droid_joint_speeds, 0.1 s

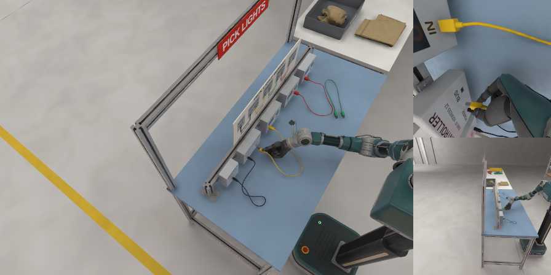R joints 18 27 -28 94 49 -48 151, 610 -51 923, 67 74 -4, 5 -10 -99, 3, tips 15 32 125, 17 55 126, 7 45 62, -10 43 56, -22 42 51. Torso joints 797. Base. Camera 369 608 2252, 36 -36 -86, -80 -59 -9

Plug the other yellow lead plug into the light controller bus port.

[-0.04, -0.01, 0.09, -0.18, 0.32, 0.12, -0.10, 1.00, 0.000, 0.000, 0.000, 0.000, 0.000, 0.000, 0.000, 0.000, 0.000, 0.000, 0.000, 0.000, 0.000, 0.000, 0.000, 0.000, 0.000, 0.000, 0.00]
